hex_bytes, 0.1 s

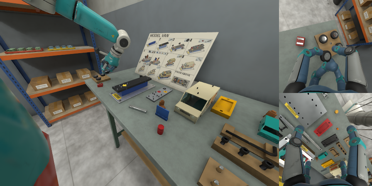R 391 1 -65, 0 100 0, -75 0 66, 126, tips 0 -73 123, 72 0 123, 0 72 123, -72 0 123. L -204 193 555, -57 81 14, -74 -58 33, 0, tips 0 30 123, 17 0 121, 0 17 79, -20 0 123. Base. Head 42 32. Camera 255, 0 53 85, 100 0 0

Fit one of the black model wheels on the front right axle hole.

80080080080080080000080080080080080080080080080080080080085D7887AE97982F8ABFFF800800800800800800800800800800800800800800800800800
